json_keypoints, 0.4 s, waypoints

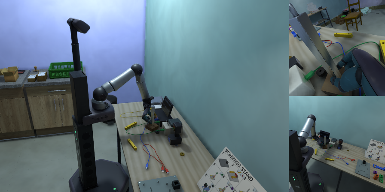R 448 -151 59, 23 -79 -57, -96 -28 0, 5, tips 15 34 124, 15 62 126, 6 45 63, -10 43 56, -22 41 51. Base. Camera -430 -1578 1096, 44 79 -43, 88 -48 2
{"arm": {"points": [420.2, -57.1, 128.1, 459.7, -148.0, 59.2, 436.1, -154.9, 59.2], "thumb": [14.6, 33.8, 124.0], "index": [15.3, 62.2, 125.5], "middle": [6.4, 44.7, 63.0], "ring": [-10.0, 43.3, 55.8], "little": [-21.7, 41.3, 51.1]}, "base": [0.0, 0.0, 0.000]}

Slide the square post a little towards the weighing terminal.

{"arm": {"points": [420.1, -56.4, 128.6, 460.0, -147.1, 59.7, 435.5, -154.3, 59.7], "thumb": [14.6, 31.6, 124.0], "index": [15.1, 64.5, 125.6], "middle": [6.4, 44.7, 62.9], "ring": [-10.1, 43.6, 55.6], "little": [-21.3, 41.3, 51.1]}}
